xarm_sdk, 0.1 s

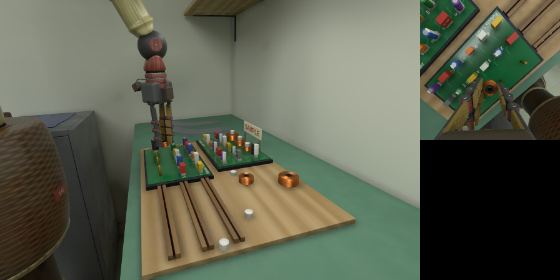R 482 110 106, 0 -1 -100, -59 -81 1, 29. Camera 511 -604 325, 16 94 -31, 98 -18 -4
arm.set_servo_cartesian([482.0, 109.8, 106.5, 179.7, -0.5, -35.9])
arm.set_gripper_position(188)

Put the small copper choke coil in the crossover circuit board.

arm.set_servo_cartesian([457.8, 147.1, 100.0, 180.0, 0.1, -35.9])
arm.set_gripper_position(76)
